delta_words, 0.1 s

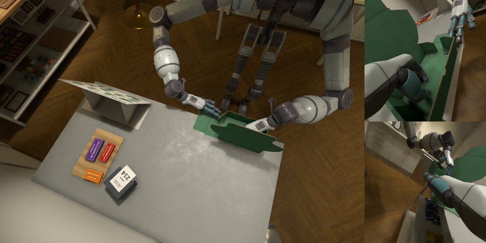R 75 1075 505, 25 96 -13, 86 -28 -43, 35, tips 72 128 92, 38 177 120, 8 190 125. L 333 1020 333, 1 100 1, 92 -1 39, 26, tips 21 -34 153, 30 -80 154, 5 -82 154. Base. Camera 1893, -4 93 38, 100 5 0

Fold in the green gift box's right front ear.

R right 19 near 30 tipaway 0 open 1i501500500m497500500 L down 10 tipaway 0 close 1t501499500i500499501m500500500 B500500500
